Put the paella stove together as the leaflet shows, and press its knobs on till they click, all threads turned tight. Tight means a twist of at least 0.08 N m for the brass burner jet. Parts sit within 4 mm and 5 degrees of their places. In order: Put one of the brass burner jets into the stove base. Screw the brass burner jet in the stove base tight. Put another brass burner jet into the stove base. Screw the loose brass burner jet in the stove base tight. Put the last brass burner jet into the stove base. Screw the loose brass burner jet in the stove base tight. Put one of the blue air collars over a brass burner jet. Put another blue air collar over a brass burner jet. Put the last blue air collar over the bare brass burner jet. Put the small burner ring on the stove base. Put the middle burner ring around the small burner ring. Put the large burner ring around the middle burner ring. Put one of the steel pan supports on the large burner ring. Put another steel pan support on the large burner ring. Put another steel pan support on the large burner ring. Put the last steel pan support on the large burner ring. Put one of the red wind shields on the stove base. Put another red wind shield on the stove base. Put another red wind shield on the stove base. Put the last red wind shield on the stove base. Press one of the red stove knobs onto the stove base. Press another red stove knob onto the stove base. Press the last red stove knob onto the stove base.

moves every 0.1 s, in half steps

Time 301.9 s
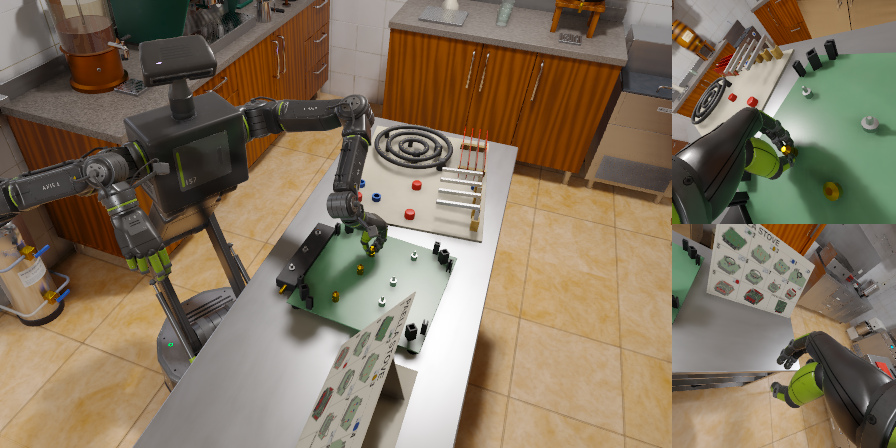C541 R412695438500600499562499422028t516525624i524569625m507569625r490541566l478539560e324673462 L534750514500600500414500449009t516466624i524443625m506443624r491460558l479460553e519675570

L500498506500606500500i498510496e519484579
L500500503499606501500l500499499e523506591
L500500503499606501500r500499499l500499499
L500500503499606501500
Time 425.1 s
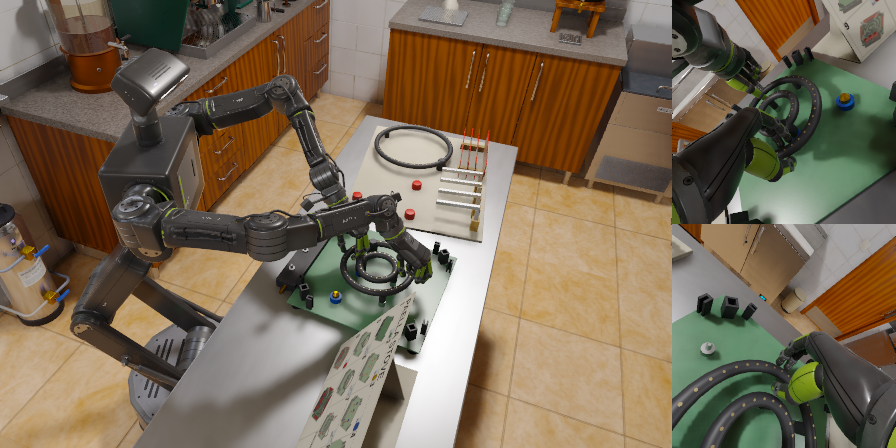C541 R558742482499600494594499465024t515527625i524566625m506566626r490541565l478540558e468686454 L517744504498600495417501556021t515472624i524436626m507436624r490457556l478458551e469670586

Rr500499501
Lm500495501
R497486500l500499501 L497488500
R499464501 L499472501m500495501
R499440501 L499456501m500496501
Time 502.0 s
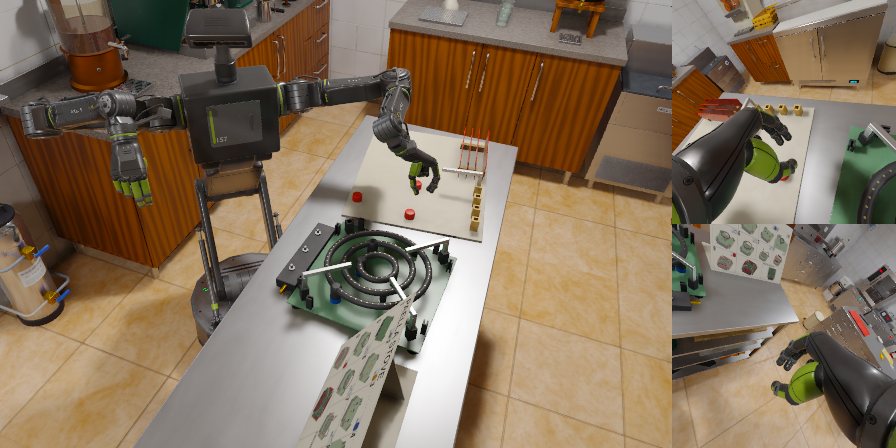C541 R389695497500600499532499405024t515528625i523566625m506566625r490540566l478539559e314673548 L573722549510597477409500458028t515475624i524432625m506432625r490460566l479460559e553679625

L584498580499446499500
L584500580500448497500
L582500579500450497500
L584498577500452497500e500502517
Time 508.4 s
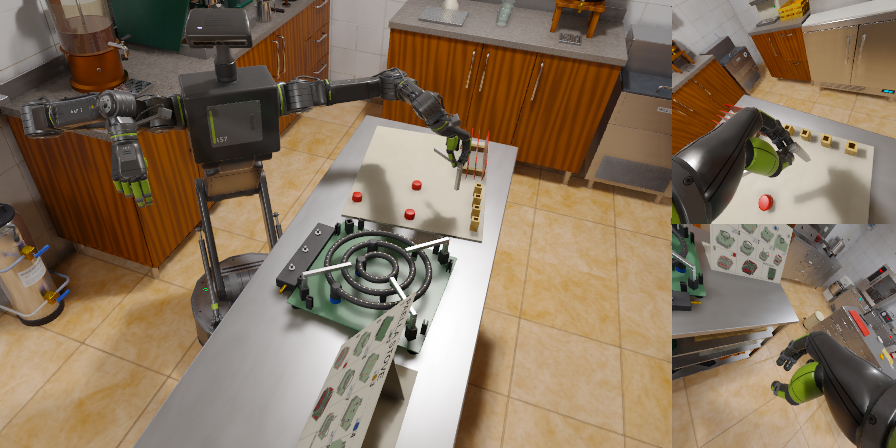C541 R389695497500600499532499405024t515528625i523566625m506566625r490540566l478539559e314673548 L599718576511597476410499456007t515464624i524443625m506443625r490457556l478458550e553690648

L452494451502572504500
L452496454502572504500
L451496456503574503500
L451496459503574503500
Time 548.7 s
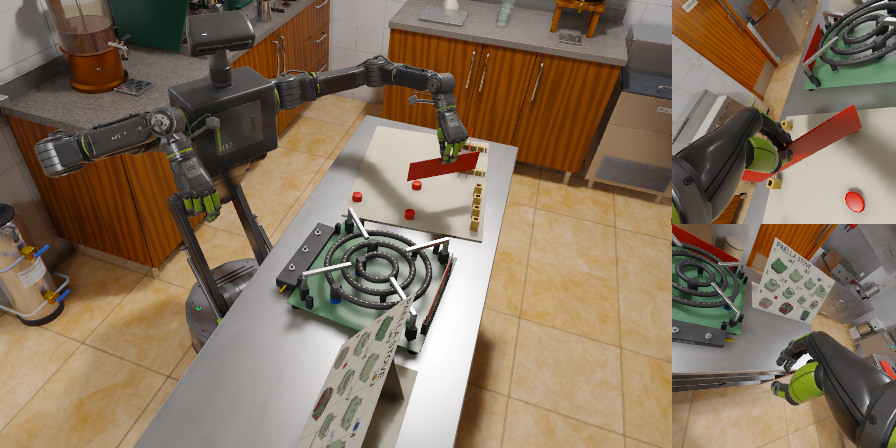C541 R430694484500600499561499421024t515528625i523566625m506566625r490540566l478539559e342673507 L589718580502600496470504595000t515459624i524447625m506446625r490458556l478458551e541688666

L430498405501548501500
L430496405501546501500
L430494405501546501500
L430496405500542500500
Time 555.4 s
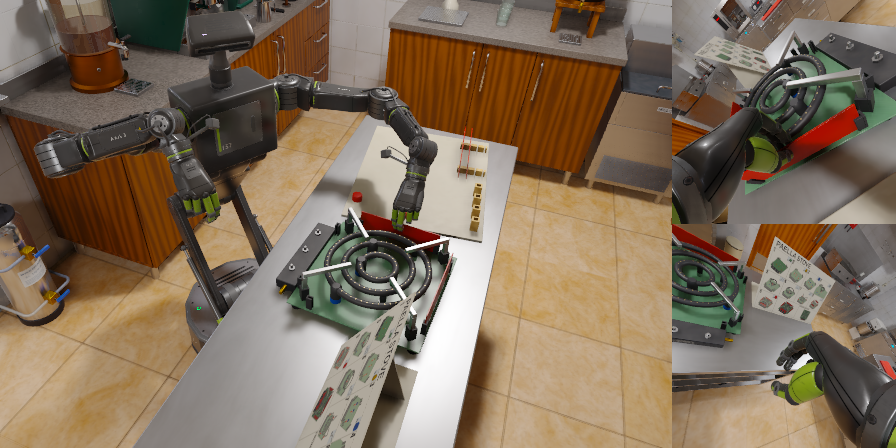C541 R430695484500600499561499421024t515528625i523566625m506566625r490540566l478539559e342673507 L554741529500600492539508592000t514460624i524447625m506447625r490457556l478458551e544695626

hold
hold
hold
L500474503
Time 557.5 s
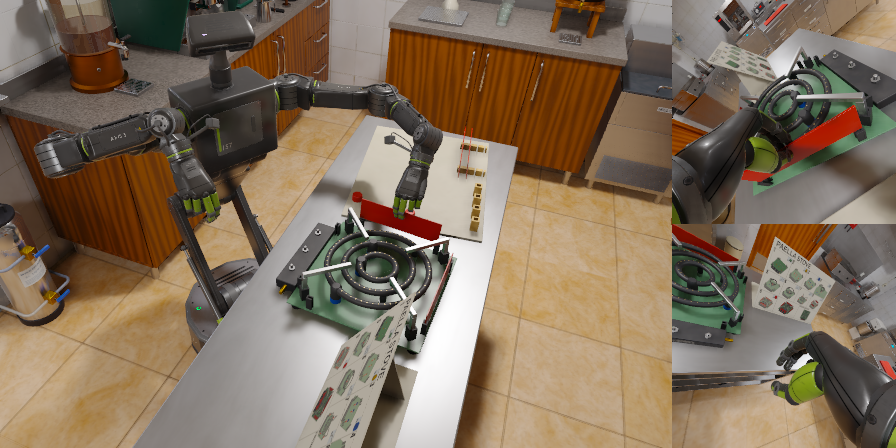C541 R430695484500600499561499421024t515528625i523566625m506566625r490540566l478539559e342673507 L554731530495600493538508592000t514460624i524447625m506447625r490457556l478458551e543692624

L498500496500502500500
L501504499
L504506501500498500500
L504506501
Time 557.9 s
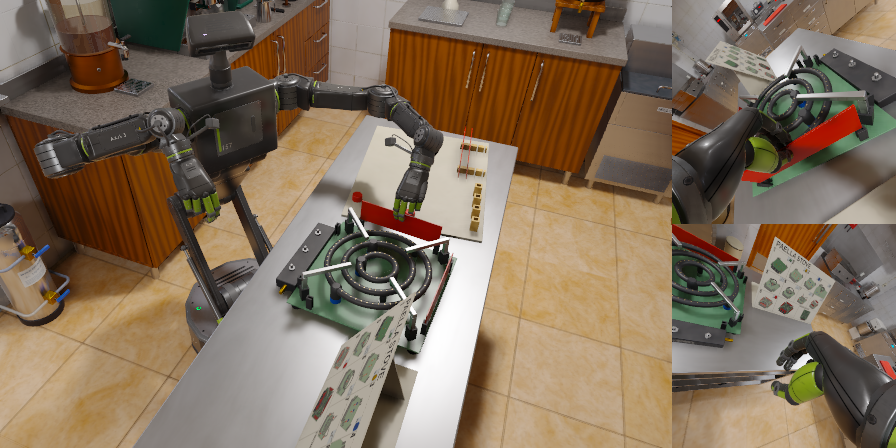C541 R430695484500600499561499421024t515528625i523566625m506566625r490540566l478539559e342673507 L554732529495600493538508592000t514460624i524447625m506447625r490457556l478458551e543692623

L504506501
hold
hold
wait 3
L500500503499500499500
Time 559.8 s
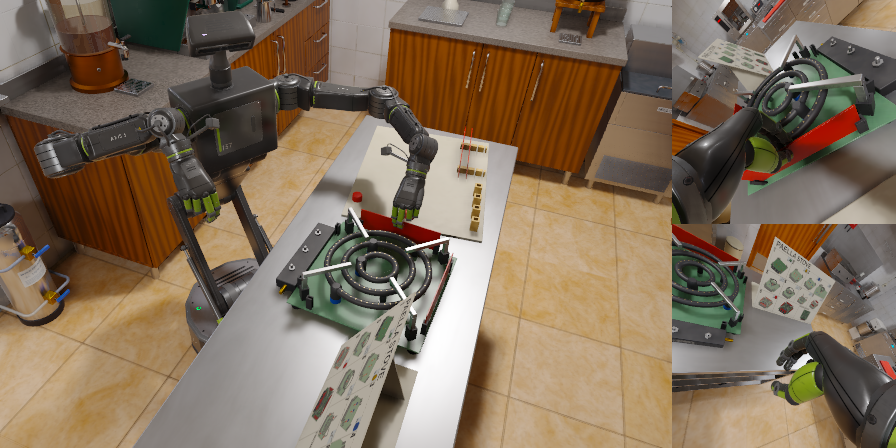C541 R430695484500600499561499421024t515528625i523566625m506566625r490540566l478539559e342673507 L554739529500600491538508592000t514460624i524447625m506447625r490457556l478458551e544694626

L500508503
L499510504
L497510503
L499508501
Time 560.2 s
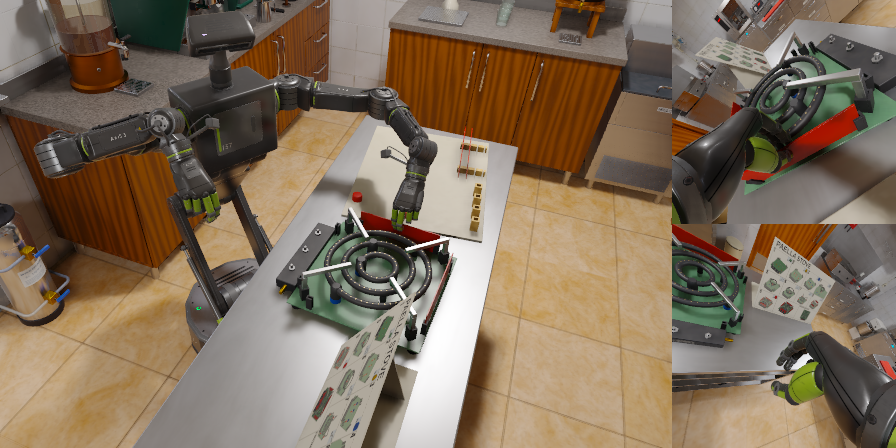C541 R430695484500600499561499421024t515528625i523566625m506566625r490540566l478539559e342673507 L554741530500600491538508592000t514460624i524447625m506447625r490457556l478458551e544696626

L499512501
L500514503
L500498503
hold
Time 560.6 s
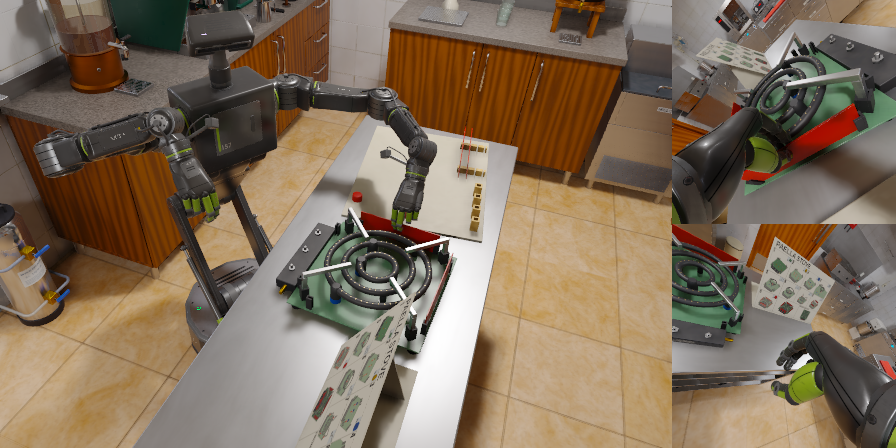C541 R429695484501600499561499421024t515528625i523566625m506566625r490540566l478539559e342673507 L554741530500600491538508592000t514460624i524447625m506447625r490457556l478458551e544696626

hold
hold
hold
hold
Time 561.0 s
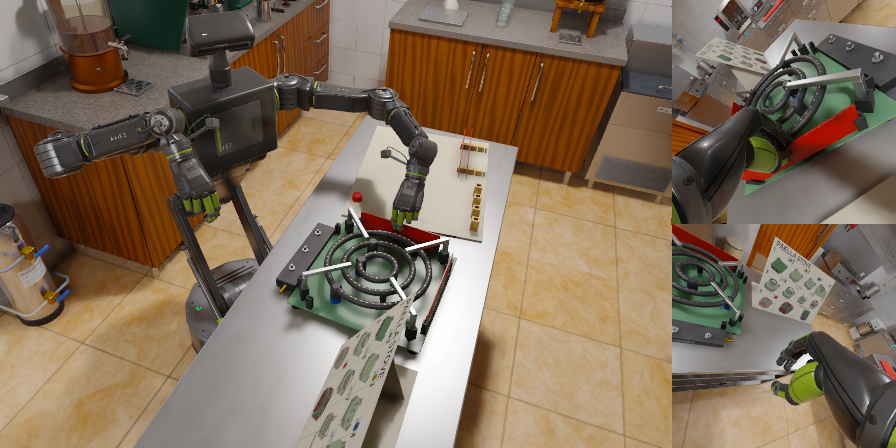C541 R430695484500600499561499421024t515528625i523566625m506566625r490540566l478539559e342673507 L554741529500600491538508592000t514460624i524447625m506447625r490457556l478458551e544696626

Lt501489496i499506498m500505498
L499496501t500498500i500501500m500501500
Lt500502500i500498500m500498500
Lt500504500i500496500m500496500
Lt500507500i500491500m500492500r500501501l500501501
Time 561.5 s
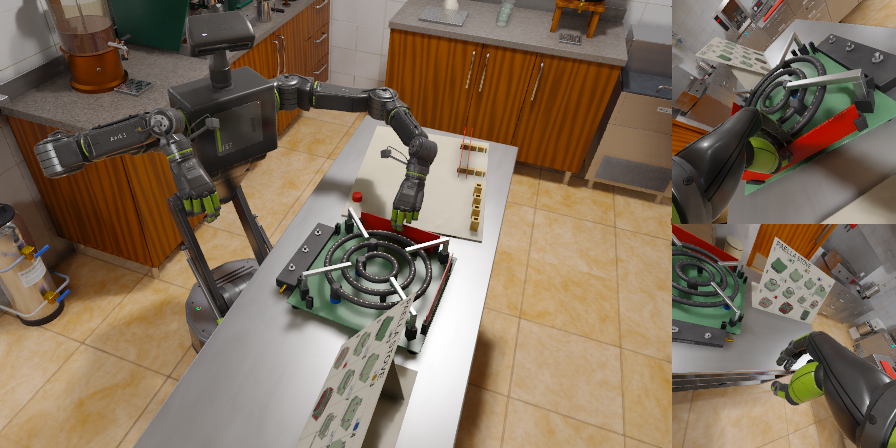C541 R430695484500600499561499421024t515528625i523566625m506566625r490540566l478539559e342673507 L554741529500600491538508592003t514462624i524445626m506444625r490457556l478458551e544696626

Lt500508500i500491500m500493500r500502504
Lt501505500i500494500l501502505
L500498503r500501507l500501503
L500492503t501499500i500502500m500501500l501501506
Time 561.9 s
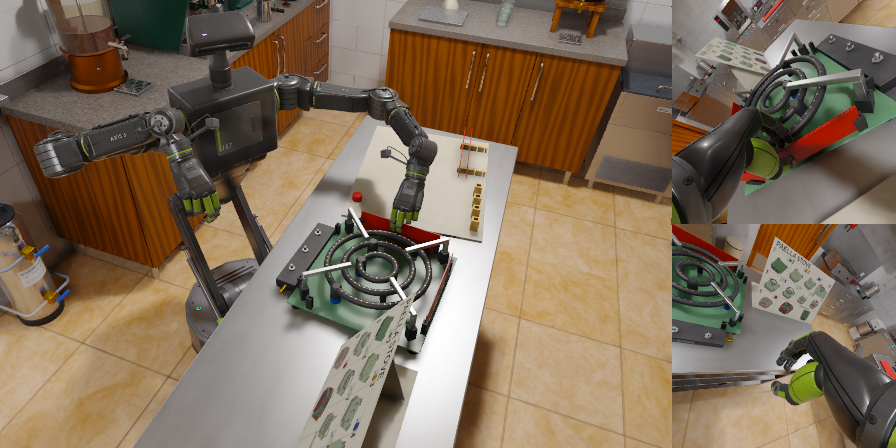C541 R430695484500600499561499421024t515528625i523566625m506566625r490540566l478539559e342673507 L554741529500600491539508592017t515469624i524437626m506437625r490459561l478460555e544696626

L502470507r500500504
L509450517500496500500t500499500r500500502l501501504
L524444542500486500500r500500502
L540450568500476500500
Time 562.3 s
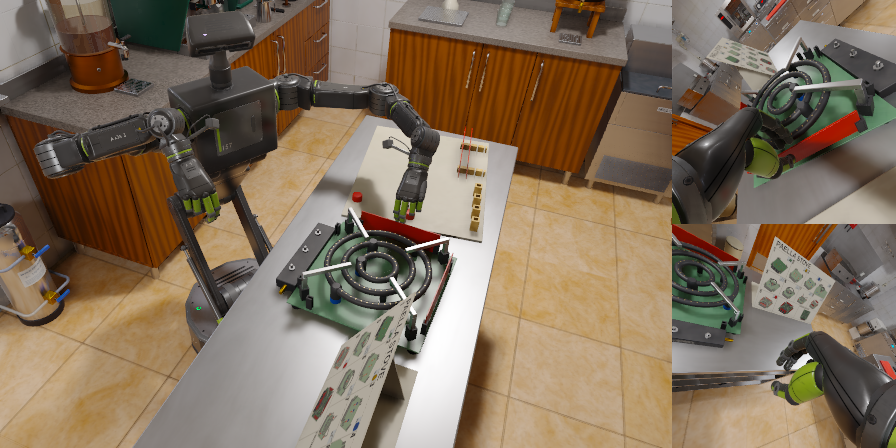C541 R429695484500600499561499421024t515528625i523566625m506566625r490540566l478539559e342673507 L556733533500600491534508594014t515468624i524439626m506439625r490460566l479461559e544692630

L556466589500468500500e505482585
L561482598500464500500e501490592
L563492599501462501500e495498589
L563494596501460501500e490500582
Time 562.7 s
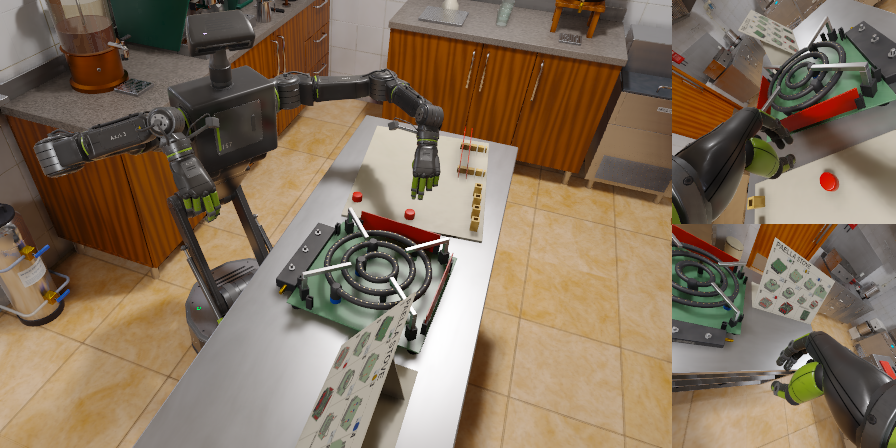C541 R430694484501600499561499421024t515528625i523566625m506566625r490540566l478539559e342673507 L569728553502600491509508599014t515468624i524439626m506439625r490460566l479461560e545690650

L561500598501456501500e485502582
L561496598501454501500
L561496598501452501500
L561498598501452501500
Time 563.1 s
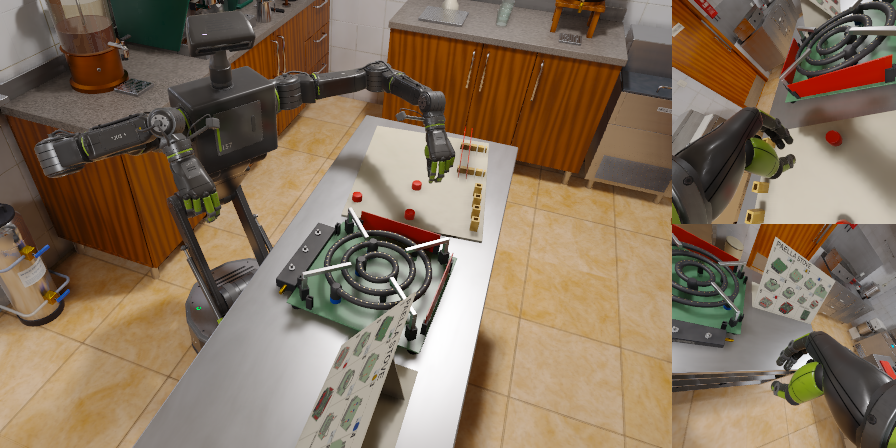C541 R430695484500600499561499421024t515528625i523566625m506566625r490540566l478539559e342673507 L583728575504600493475507596014t515468624i524439626m506439625r490460566l479461560e541691666

L563498599500452500500
L563498596500452500500
L563498596501452501500
L561498598501452501500
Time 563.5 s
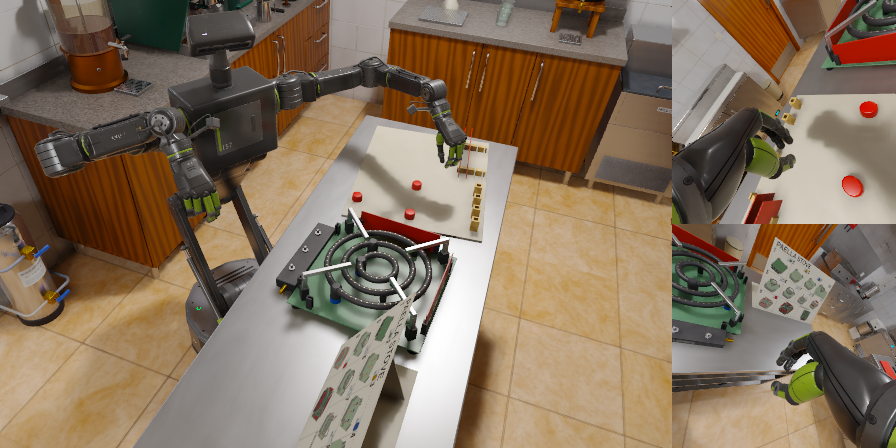C541 R430695484500600499561499421024t515528625i523566625m506566625r490540566l478539559e342673507 L597728596505600495442507581014t515468624i524439626m506439625r490460566l479461560e537693677

L561496598501452501500
L561498598501454501500
L561498598501456499500
L561498598501458499500
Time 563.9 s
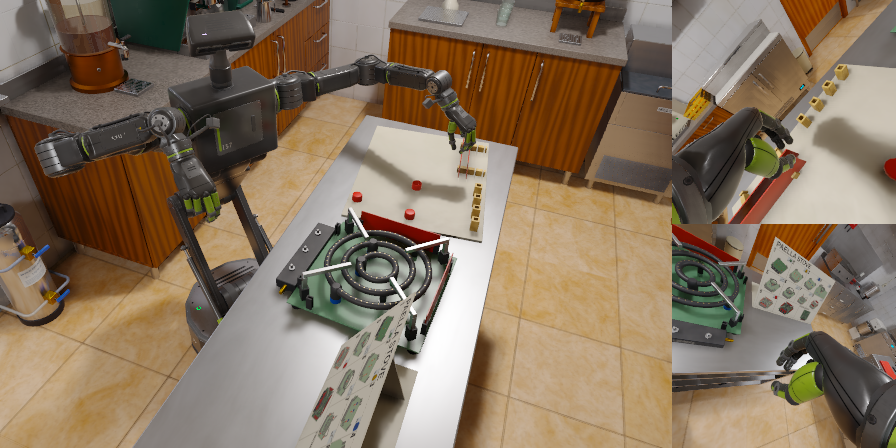C541 R430695484500600499561499421024t515528625i523566625m506566625r490540566l478539559e342673507 L611728617505600497418506556014t515468624i524439626m506439625r490460566l479461560e534694683

L561500598500460500500
L561506595500464500500
L557514588500470500500
L545522574500476500500
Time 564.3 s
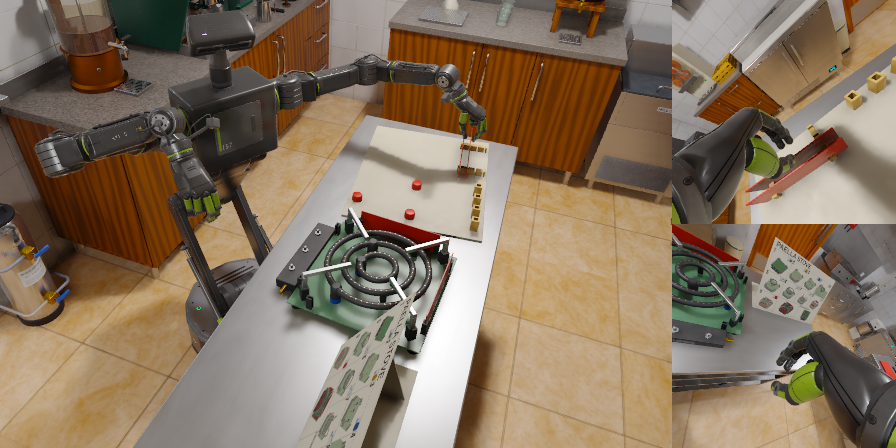C541 R430695484500600499561499421024t515528625i523566625m506566625r490540566l478539559e342673507 L625730638505600498405505532014t515468624i524439626m506439625r490460566l479461560e534694683

L528528546501484499500
L513528521
L503516506501498499500
hold
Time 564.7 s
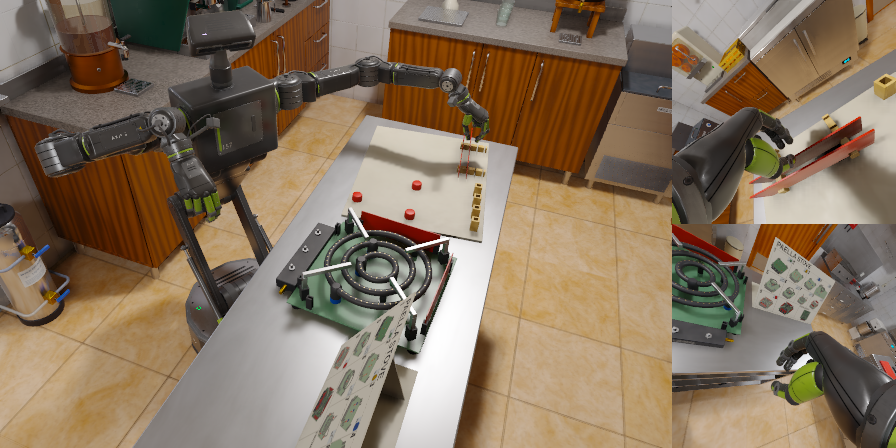C541 R430695484500600499561499421024t515528625i523566625m506566625r490540566l478539559e342673507 L629736645505600499403505525014t515468624i524439626m506439625r490460566l479461560e534695682

hold
hold
hold
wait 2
L494496497
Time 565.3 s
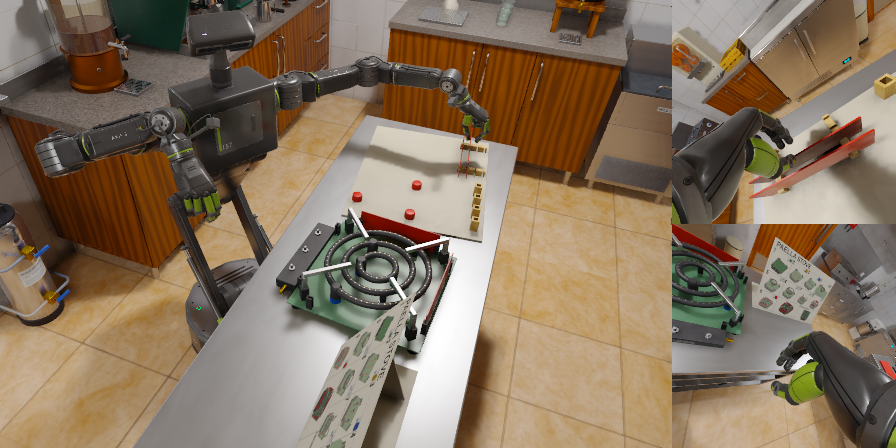C541 R430695484500600499561499421024t515528625i523566625m506566625r490540566l478539559e342673507 L629736644505600499403505525014t515468624i524439626m506439625r490460566l479461560e534695682

hold
L496496499
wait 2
L494516500498500496500
L493532499498502493500
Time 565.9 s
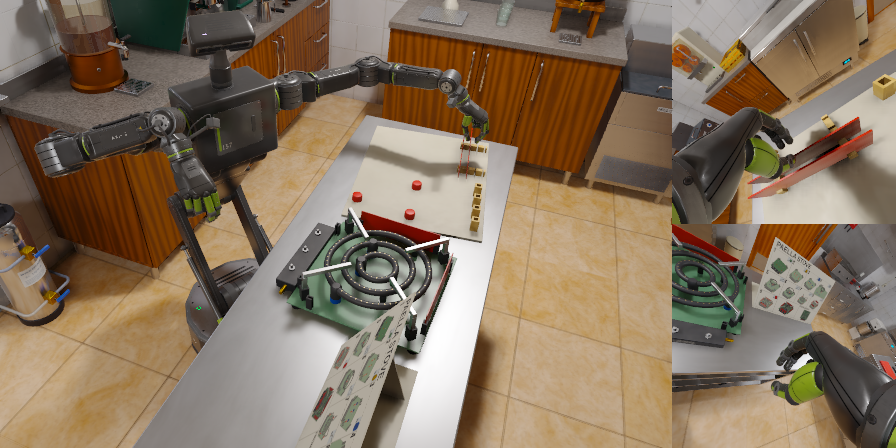C541 R430695484500600499561499421024t515528625i523566625m506566625r490540566l478539559e342673507 L629737644507600498403507525014t515468624i524439626m506439625r490460566l479461560e533695683

L494536500500502494500
L497528500
L499516501
hold
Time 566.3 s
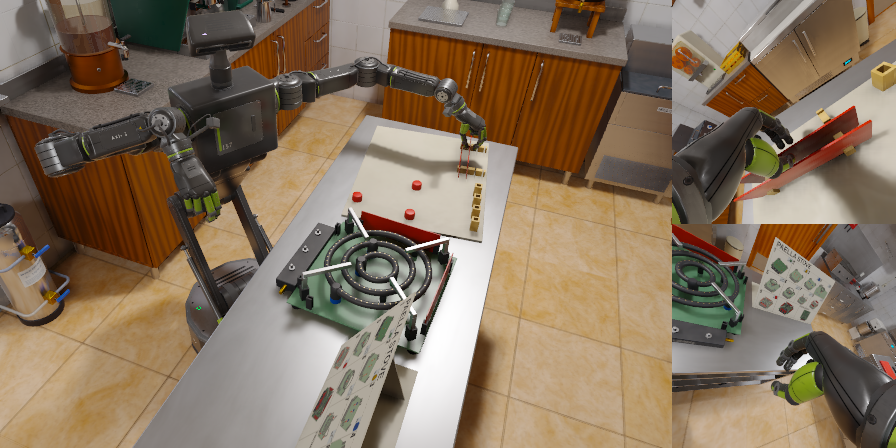C541 R430695484500600499561499421024t515528625i523566625m506566625r490540566l478539559e342673507 L629744644509600498404509526013t515467624i524439626m506439625r490460566l479461560e533696684

L497500500
hold
Lt500496500i500506500m500504500
L497498500
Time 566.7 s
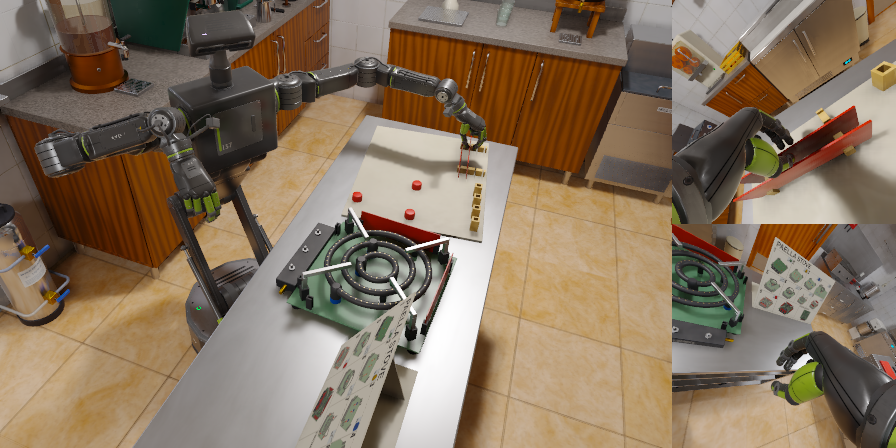C541 R430695484500600499561499421024t515528625i523566625m506566625r490540566l478539559e342673507 L629744644509600498404509526009t515465624i524442626m506441625r490460566l479461560e533696684

L497496500t500496500i499506499m500504500
Lt500496500i499506499m500505500
Lt500496500i500505500
Lt500500501i500501500m500505500
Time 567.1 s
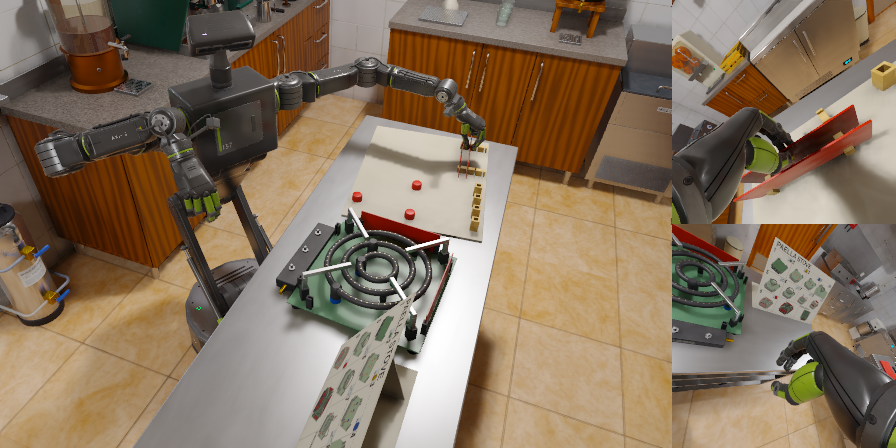C541 R430695484500600499561499421024t515528625i523566625m506566625r490540566l478539559e342673507 L629744644509600498404509526001t515462625i524447626m506446625r490460566l479461560e533696684

Lt500497499i499502499m500501499
Lt501489496i498505498m500503498r500500498l500500498
Lt502481492i498508496m500506496r500500497l500500497
L497494500t502480492i498510496m500508496l501500497
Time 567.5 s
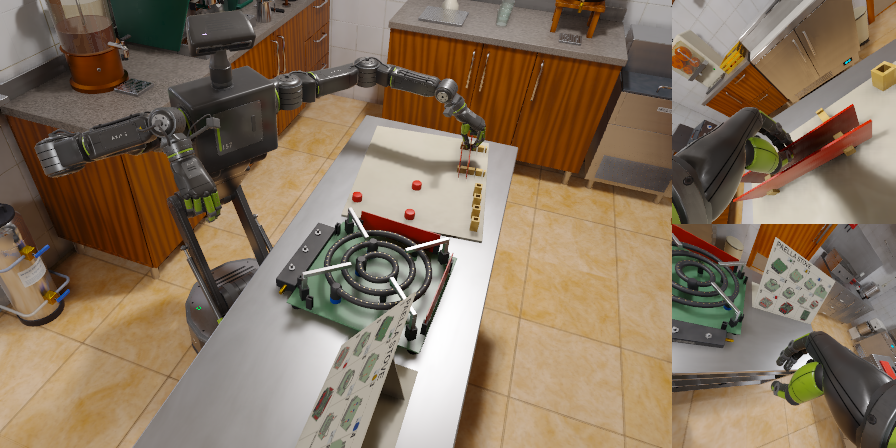C541 R430695484500600499561499421024t515528625i523566625m506566625r490540566l478539559e342673507 L629744644509600498404509526000t515460624i524447625m506447625r490460564l479461557e533696684

L494482500i498511496r500500497l501499497
L493466502t502482493m499508496r500500497
L493458502l500500498
L494452500r500500497l500500498
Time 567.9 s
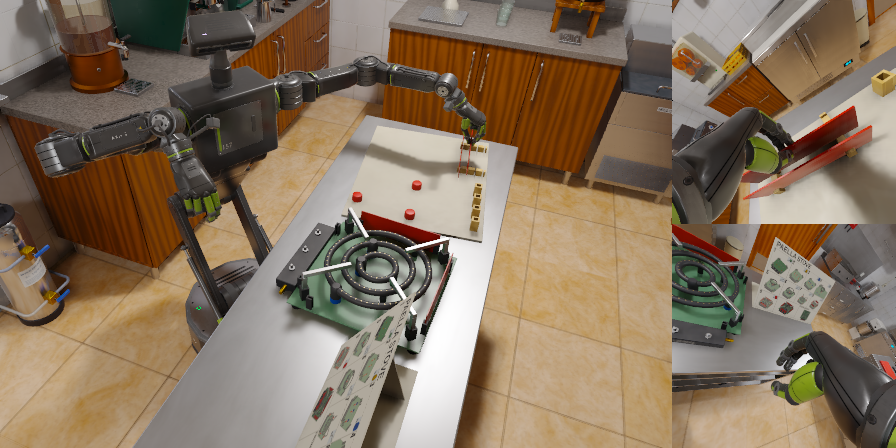C541 R430695484500600499561499421024t515528625i523566625m506566625r490540566l478539559e342673507 L628738644509600498404509526000t515460624i524448626m506447624r490460561l479460555e532695685

L497442500
L500432500r500500497l500499498
L500438500
L500452500
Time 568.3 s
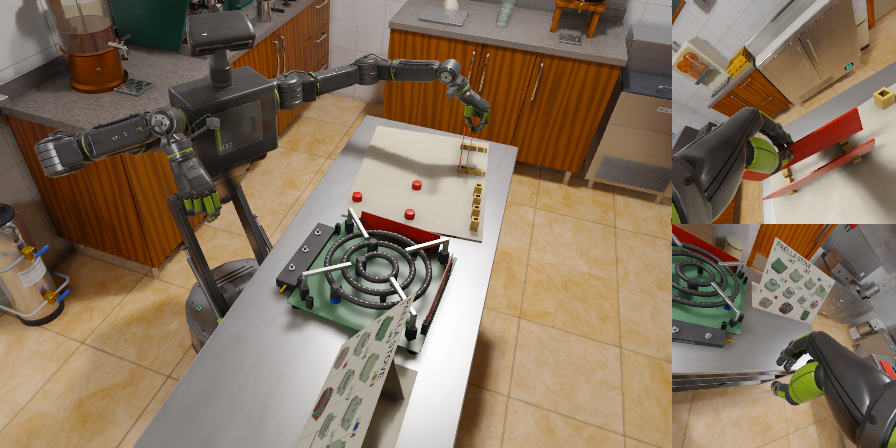C541 R430695484500600499561499421024t515528625i523566625m506566625r490540566l478539559e342673507 L628726644509600498404509526000t515460624i524448626m506447625r491460558l479460552e533694683

L499472499r499499499l500499499
L497488500
hold
Lr500499499l500499499
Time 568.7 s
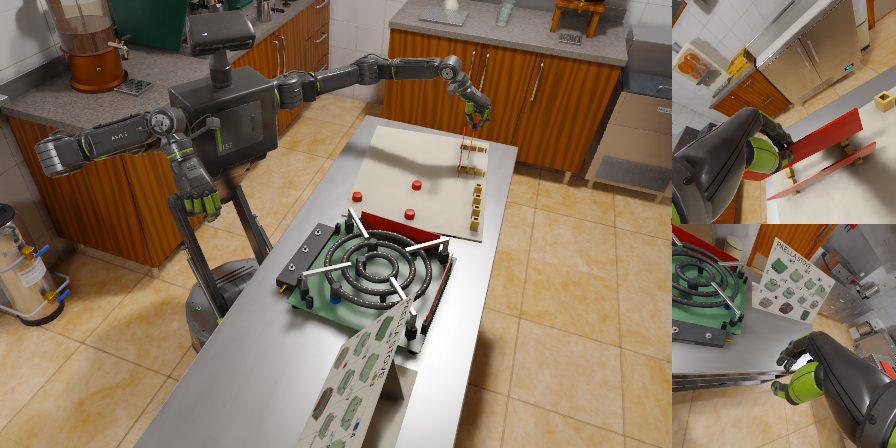C541 R430695484500600499561499421024t515528625i523566625m506566625r490540566l478539559e342673507 L629724644509600498404509526000t515460624i524448626m506447625r490459557l478459552e534694682

B501499500
B504494496
Lr500499499 B511483490
B519471483
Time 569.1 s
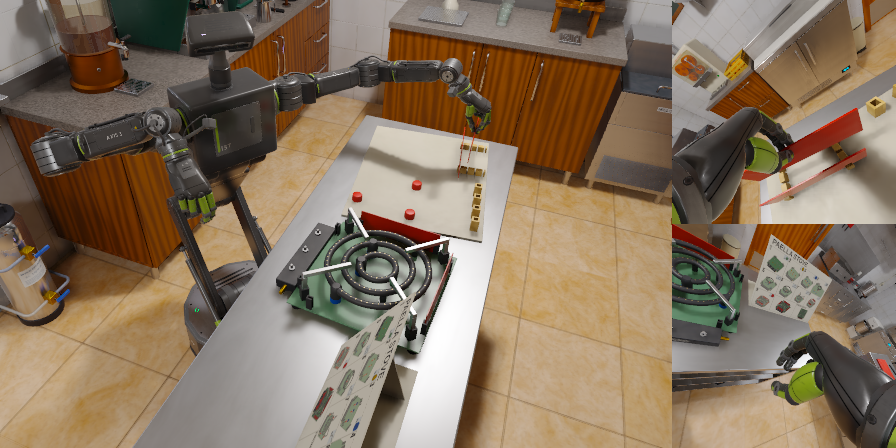C541 R426694481500600498560498420024t515528625i523566625m506566625r490540566l478539559e339674505 L628724637509600497404509527000t515460624i524448626m506447625r490458556l478458551e533694677

B526461478
L494492483501500499500 B530454474
B533450471
B533449471
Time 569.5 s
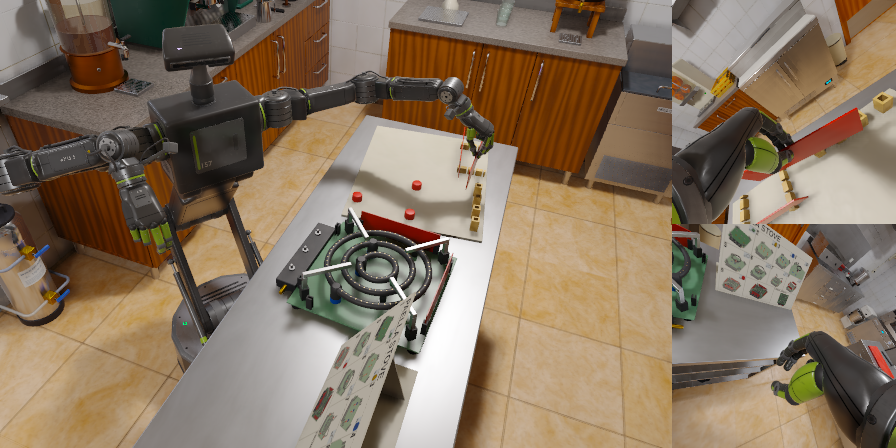C541 R406695455500600499553499415024t515528625i523566625m506566625r490540566l478539559e323674490 L620723594509600497407509535000t515460624i524448626m506447625r490458556l478458551e530694647

B531452472
B527458476
B522467480
B515478487
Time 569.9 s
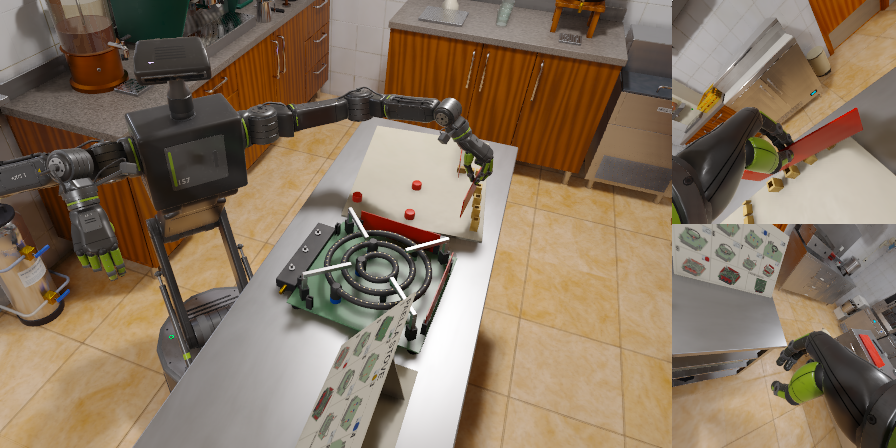C541 R389695437501600499547499412024t515528625i523566625m506566625r490540566l478539559e307673476 L611723561509600497409509541000t515460624i524448626m506447625r490458556l478458551e525694618

B507490494
hold
hold
hold
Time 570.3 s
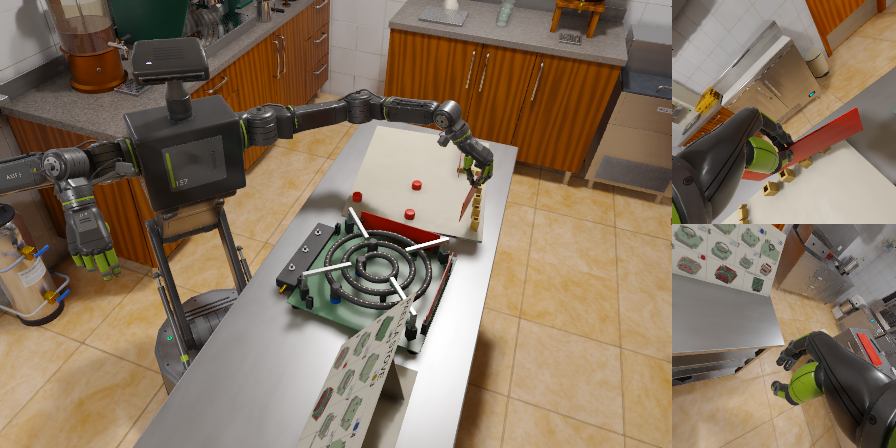C541 R388694438500600498547498412024t515528625i523566625m506566625r490540566l478539559e305673474 L611724561509600496409509542000t515460624i524448626m506447625r490458556l478458551e524694614

hold
hold
hold
hold
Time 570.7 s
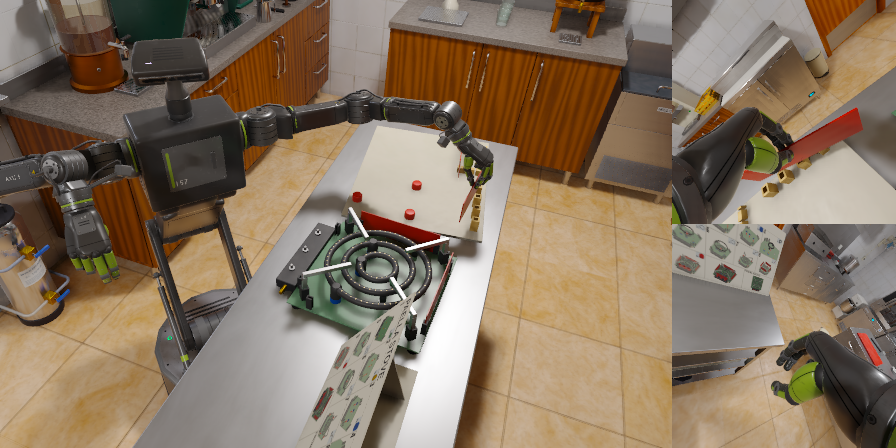C541 R388695436500600499547499412024t515528625i523566625m506566625r490540566l478539559e305674474 L611724559509600497410509542000t515460624i524448626m506447625r490458556l478458551e524694614

Lt503481492i497511495m499507497
hold
L497494500
L490476493500504500500
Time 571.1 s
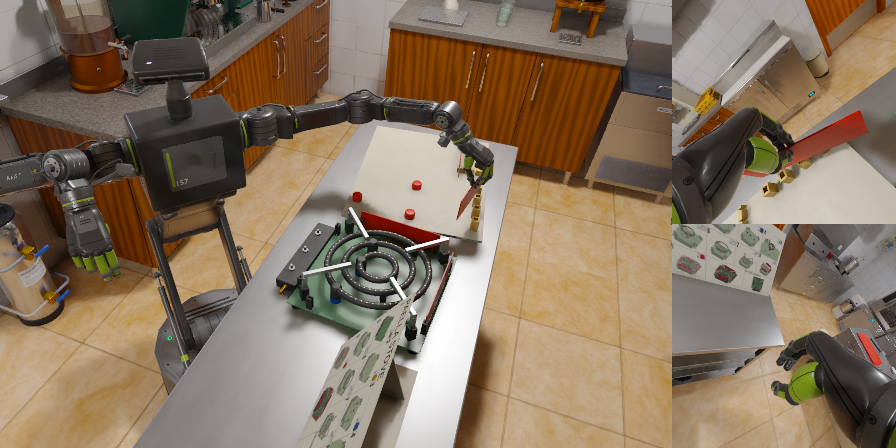C541 R388695437500600499547499412024t515528625i523566625m506566625r490540566l478539559e305673474 L611723560508600497410509542000t515460624i525449625m506446625r490458556l478458551e524694614

L483454483500508500500
L470432468500514500500
L455422451501522501500
L441426438501526501500
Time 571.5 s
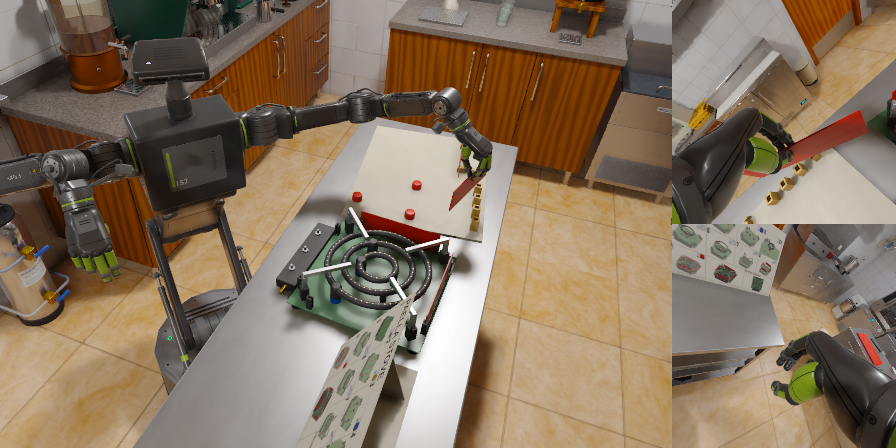C541 R388695437500600499547499412024t515528625i523566625m506566625r490540566l478539559e305674474 L604710551507600496416508553000t515460624i525449625m506446625r490458556l478458551e525692611

L431440425501530501500
L423456415501532501500
L420472413501534501500
L419484411501536501500
